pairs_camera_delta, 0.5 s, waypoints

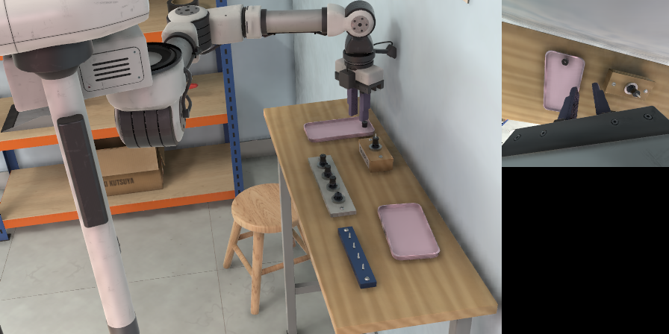R 247 -125 1520, 8 85 52, 56 40 -73, 26. Base. Camera 1579, -7 -85 -52

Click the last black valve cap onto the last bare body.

position x=+23 y=-16 z=+55 rotation rx=+0.2 ry=+0.6 rz=+0.5 | base forward=+0 left=+0 turn_left=+0.0
